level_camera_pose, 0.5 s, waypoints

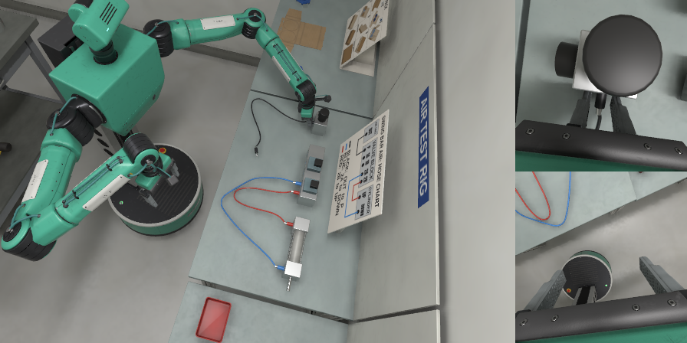R -223 972 437, 12 99 -6, -45 1 -89, 110. L 348 1278 947, 30 95 -6, -23 1 -97, 29. Base. Camera 2177, 7 89 46, 100 -7 0
R444743359512599494455501411110 L587820487530595494477501403029 B500500500

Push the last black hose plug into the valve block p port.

L581813487530595491469501405029
